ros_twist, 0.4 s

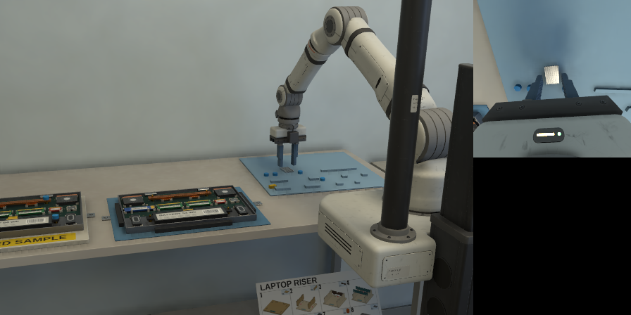R 684 76 856, 0 0 -100, 8 -100 0, 38. Base. Camera -994 756 1430, 91 -28 -30, -28 -96 1

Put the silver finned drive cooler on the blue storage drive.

twist: {linear: {x: 0.001, y: 0.000, z: -0.035}, angular: {x: 0.00, y: 0.00, z: 0.00}}
gripper: {position: 0.038}
cmd_vel: {linear: {x: 0.000, y: 0.000}, angular: {z: 0.000}}
